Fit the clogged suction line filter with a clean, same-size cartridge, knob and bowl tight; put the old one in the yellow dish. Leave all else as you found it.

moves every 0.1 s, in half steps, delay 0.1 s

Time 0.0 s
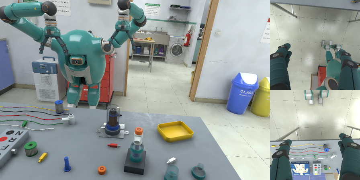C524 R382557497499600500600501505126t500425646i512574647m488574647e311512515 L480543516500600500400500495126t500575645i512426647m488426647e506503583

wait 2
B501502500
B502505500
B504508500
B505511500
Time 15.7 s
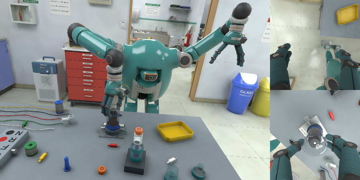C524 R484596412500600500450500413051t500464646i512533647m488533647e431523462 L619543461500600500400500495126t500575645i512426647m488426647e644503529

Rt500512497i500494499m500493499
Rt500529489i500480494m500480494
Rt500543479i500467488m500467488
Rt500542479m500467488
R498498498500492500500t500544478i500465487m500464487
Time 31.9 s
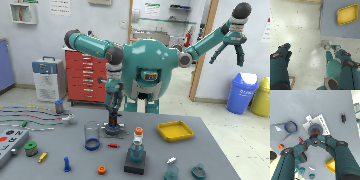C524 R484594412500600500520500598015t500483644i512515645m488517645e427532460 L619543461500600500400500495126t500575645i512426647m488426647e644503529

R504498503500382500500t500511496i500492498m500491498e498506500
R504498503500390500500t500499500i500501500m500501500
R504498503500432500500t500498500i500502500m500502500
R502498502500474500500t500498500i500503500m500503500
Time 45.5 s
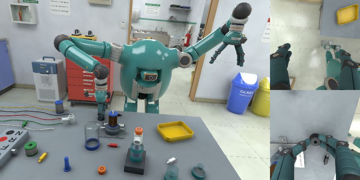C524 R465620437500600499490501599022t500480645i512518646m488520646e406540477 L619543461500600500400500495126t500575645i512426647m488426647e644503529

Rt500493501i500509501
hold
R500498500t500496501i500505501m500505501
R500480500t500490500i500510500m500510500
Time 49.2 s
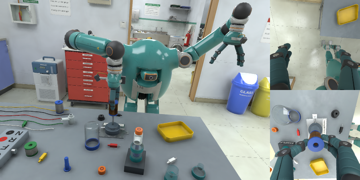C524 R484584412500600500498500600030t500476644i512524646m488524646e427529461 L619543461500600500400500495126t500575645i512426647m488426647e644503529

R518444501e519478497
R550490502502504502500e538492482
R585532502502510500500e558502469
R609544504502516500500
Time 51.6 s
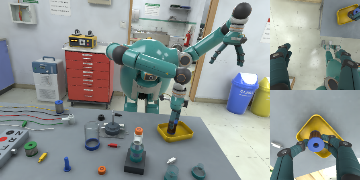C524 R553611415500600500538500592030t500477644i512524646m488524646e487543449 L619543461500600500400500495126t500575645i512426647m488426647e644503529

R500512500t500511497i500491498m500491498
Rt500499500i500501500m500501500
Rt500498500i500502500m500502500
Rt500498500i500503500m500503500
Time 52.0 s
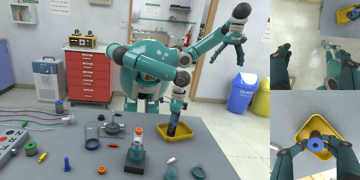C524 R553613415500600500538500592035t500474644i512525646m488525646e487544449 L619543461500600500400500495126t500575645i512426647m488426647e644503529

Rt500497500i500504500m500504500
Rt500494500i500506500m500506500
hold
R500494500t500495501i500504501m500504501
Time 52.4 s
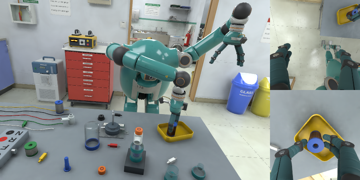C524 R553613415500600500538500592045t500468644i512531646m488531646e487544449 L619543461500600500400500495126t500575645i512426647m488426647e644503529

R500472500t500495501i500505500m500505500
R494446501500502500500i500504500m500504500
R464428506500506500500t500497500
R431422515500508500500
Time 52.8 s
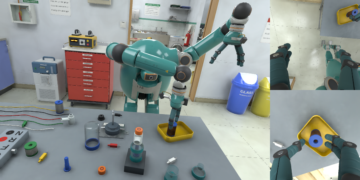C524 R550603416500600499540501592054t500464645i512535646m488535646e483538449 L619543461500600500400500495126t500575645i512426647m488426647e644503529

R397438521500510500500e390446502 Le500500498
R376462526502510500500e373456509
R367480528502510500500e365472518
R365490530502512500500e370482527
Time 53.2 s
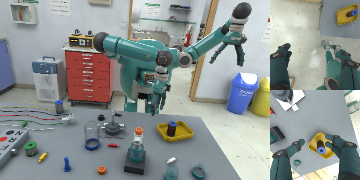C524 R526593421500600499547501588055t500463645i512536646m488536646e457529451 L619543461500600500400500495126t500575645i512426647m488426647e645503529

R365498530502512502500e374488538
R365500530502512502500e379496546
R363504530502512500500e379500559
R365506528502510500500e387504566
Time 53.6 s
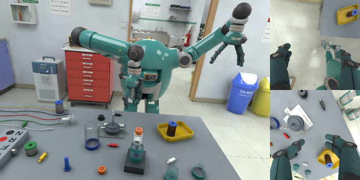C524 R496593427500600499555501584055t500463645i512536646m488536646e429527461 L619543461500600500400500495126t500575645i512426647m488426647e645504529

R365508528502510502500e396506574
R365508528502512502500e403508583
R365510528502512500500e412508591
R365512530500510500500
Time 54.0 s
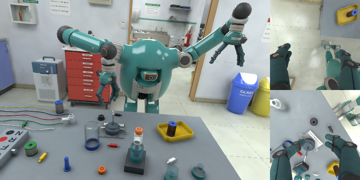C524 R467595433500600500561500579055t500463645i512536646m488536646e408529479 L619543461500600500400500495126t500575645i512426647m488426647e645503529

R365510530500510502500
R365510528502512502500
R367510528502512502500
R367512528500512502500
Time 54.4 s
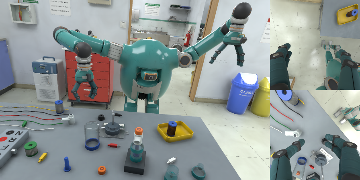C524 R438597440500600500568500574055t500463645i512536646m488536646e395532500 L619543461500600500400500495126t500575645i512426647m488426647e645503529

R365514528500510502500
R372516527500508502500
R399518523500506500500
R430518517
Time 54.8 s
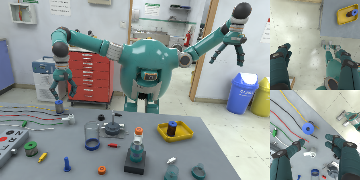C524 R412601445500600499572500569055t500463645i512536646m488536646e390533517 L619543462500600500400500495126t500575645i512426647m488426647e645503529

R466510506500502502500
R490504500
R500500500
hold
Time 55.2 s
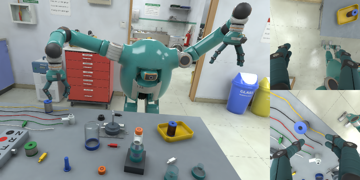C524 R407602446500600499573501568055t500463645i512536646m488536646e390533519 L619543461500600500400500495126t500575645i512426647m488426647e644503529

hold
hold
R486500498500504500500
R470500497500510500500
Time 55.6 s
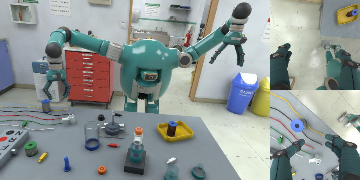C524 R406602446499600499574501568055t500463645i512536646m488536646e390533519 L619543461500600500400500495126t500575645i512426647m488426647e644503529

R446500497500520500500
R430502496500526500500e498508502
R436502495500522500500
R458500497500514500500
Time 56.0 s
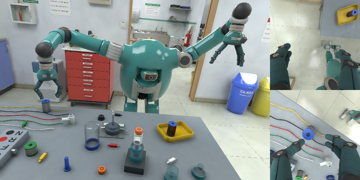C524 R393602445500600499583500555055t500463645i512536646m488536646e390534519 L619543461500600500400500495126t500575645i512426647m488426647e644503529

R480500499500508500500
hold
hold
hold
R500512500
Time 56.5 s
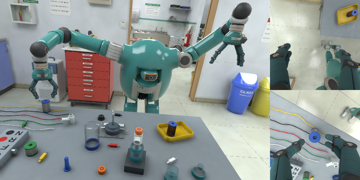C524 R391602445500600499585500552055t500463645i512536646m488536646e390534519 L619543461500600500400500495126t500575645i512426647m488426647e644503529

R498528498
R498538498
R500542500
R500536500
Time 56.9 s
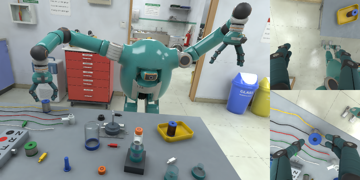C524 R391608444500600500585500552055t500463645i512536646m488536646e390535518 L619543461500600500400500495126t500575645i512426647m488426647e644503529

R500530502
R500516500
hold
R500500500
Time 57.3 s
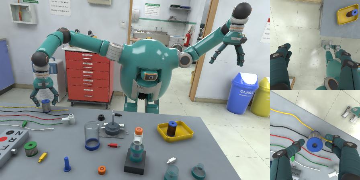C524 R391614444500600500585500552055t500463645i512536646m488536646e390535517 L619543461500600500400500495126t500575645i512426647m488426647e644503529

hold
Rt500504500i500496500m500496500
Rt500512500i500488500m500488500
Rt500512500i500488500
Rt500512500i500488500m500488500
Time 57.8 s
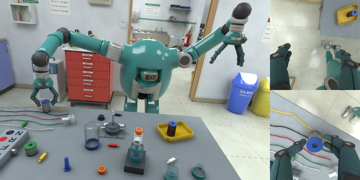C524 R391614445500600499585500552038t500472645i512527647m488527646e390535517 L619543461500600500400500495126t500575645i512426647m488426647e644503529

Rt500504499i500497499m500497499
Rt500519493i500486496m500486496
Rt500534482i500474489m500474489
Rt500540476i500468485m500467485
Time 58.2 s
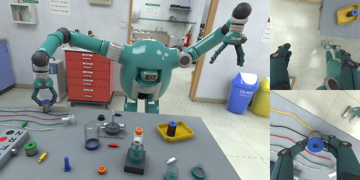C524 R391614445500600499585500552030t500476644i512523646m488525646e390535517 L619543461500600500400500495126t500575645i512426647m488426647e644503529

R500496500t500538478
R502474498t500537480i500469487
R507448495500496500500t500531485i500473489m500470488
R530420489502488500500t500527488i500476491m500474490
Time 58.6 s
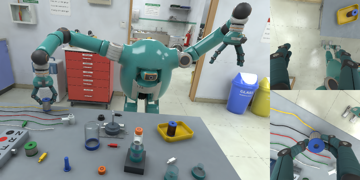C524 R391608444500600499585500553029t500477644i512523646m488525646e390534518 L619543461500600500400500495126t500575645i512426647m488426647e644503529

R556402479500478500500
R584408470500466500500t500530486i500475490m500472489
R604428463502456500500t500534483i500472488m500469487
R616448459502450500500t500537479i500469486m500466485
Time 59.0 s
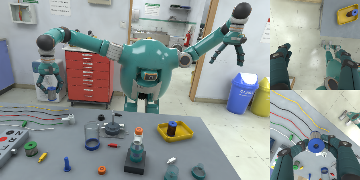C524 R408589438500600500569501572029t500477644i512523646m488525646e391533511 L619543462500600500400500495126t500575645i512426647m488426647e644503529

R621462458500450500500t500539478i500467485m500465484
R623472456500450500500t500534482i500471488m500468487e532484420
R625480454500448498500t500529487i500476491m500473490e541478416
R627482455500448498500t500528488i500477491m500474490
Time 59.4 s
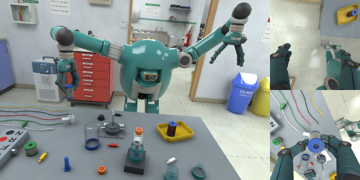C524 R435582429499600500537501593029t500477644i512523646m488525646e398529494 L619543462500600500400500495126t500575645i512426647m488426647e644503529

R625488454500448498500
R627490455500448500500
R625492456500450500500
R625494456498454498500e581492418
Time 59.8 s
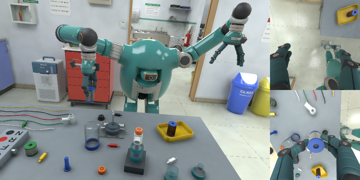C524 R462580420499600500499500600030t500477644i512523646m488525646e412527475 L619543461500600500400500495126t500575645i512426647m488426647e644503529

R621496458498460498500e583492429
R597502466498472500500e570496447
R564506478500484500500
R530506489
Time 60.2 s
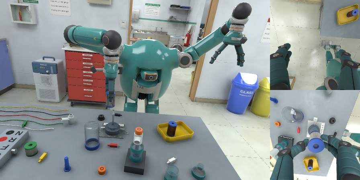C524 R483580412500600500477500597030t500477644i512523646m488525646e427527462 L619543461500600500400500495126t500575645i512426647m488426647e644503529

R509502497498498498500
hold
hold
R496514497
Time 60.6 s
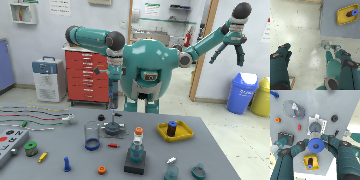C524 R484580412501600499476501597030t500477644i512523646m488525646e428527462 L619543462500600500400500495126t500575645i512426647m488426647e644503529

R496528497
R496534497
R498536500
R500552500
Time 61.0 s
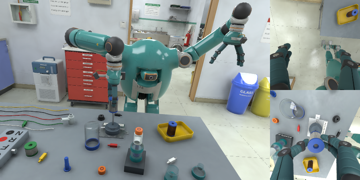C524 R484586412501600499476501597030t500477644i512523646m488524646e427530461 L619543462500600500400500495126t500575645i512426647m488426647e644503529

R498574498t500532485i500474490m500471488e499524492
R498580498t500536481i500471488m500468486
R498572500t500539478i500468486m500465484
R498558500
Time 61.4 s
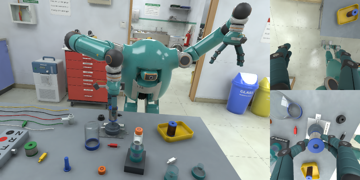C524 R484599412501600499476501597029t500477644i512522646m488524646e426535460 L619543462500600500400500495126t500575645i512426647m488426647e644504529

R500544500
R500526500
hold
R500512500
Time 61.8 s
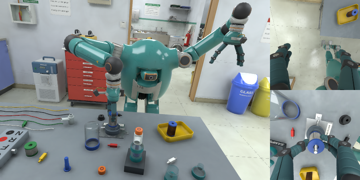C524 R484604412501600499476501597029t500477644i512521645m488524646e426537460 L619543462500600500400500495126t500575645i512426647m488426647e644504529

hold
R500510500t500530486i500477491m500472489
R500506500t500511497i500492498m500490498
R500502500500498502500t500499500i500501500m500501500
R500500500t500498500i500502500m500502500
R500498500500500500500t500497500i500503500m500503500
R500480500t500497500i500503500m500503500
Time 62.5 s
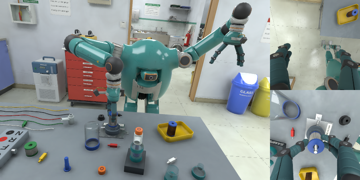C524 R484604412500600499475501597035t500474644i512524646m488527646e426537460 L619543461500600500400500495126t500575645i512426647m488426647e644504529

R500456500500502500500t500491500i500510500m500507500
R497430504500504500500t500492501m500506500e500466510
R489422514500506500500i500506501m500504500e493460517
R471452542500508500500
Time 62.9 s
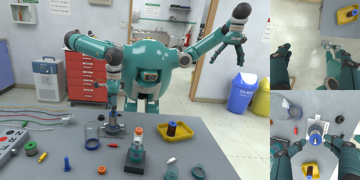C524 R483591413500600499478501598050t500466645i512533646m488533646e426531462 L619543461500600500400500495126t500575645i512426647m488426647e644503529

R454496567500508500500t500503500i500497500m500497500
R444536578502508500500t500508499i500494499m500494499
R444558578502508500500t500503500i500497500m500497500
R450578571502508500500t500509498i500493499m500493499
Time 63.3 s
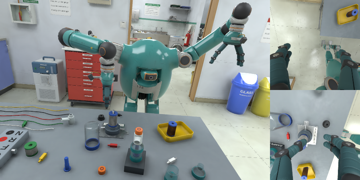C524 R471596428500600499484501599042t500471645i512530646m488530646e412532473 L619543461500600500400500495126t500575645i512426647m488426647e644503529

R460586558500506500500t500498501i500500501m500500501e459520540
R476576536500504500500e478516521
R489554516m500503501
R495530503502502500500
